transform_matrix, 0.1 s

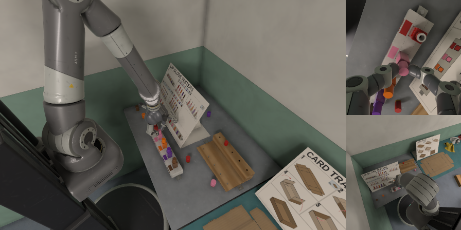R 403 11 103, 6 1 -100, 99 10 6, 13, tips 0 -19 175, 30 106 171, 0 18 177, -30 99 175. Base. Camera 47 -483 831, 47 51 -72, 71 -70 -3
matrix: -0.105 0.992 0.063 0.403 0.994 0.105 0.012 0.011 0.005 0.064 -0.998 0.103; gripper: 0.013; thumb: 0.000 -0.019 0.175; index: 0.030 0.106 0.171; middle: 0.000 0.018 0.177; ring: -0.030 0.099 0.175
base: 0.000 0.000 0.000

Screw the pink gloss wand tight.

matrix: 0.361 0.931 0.058 0.402 0.933 -0.360 -0.027 0.011 -0.004 0.064 -0.998 0.102; gripper: 0.000; thumb: 0.000 -0.007 0.171; index: 0.030 0.103 0.173; middle: 0.000 -0.002 0.169
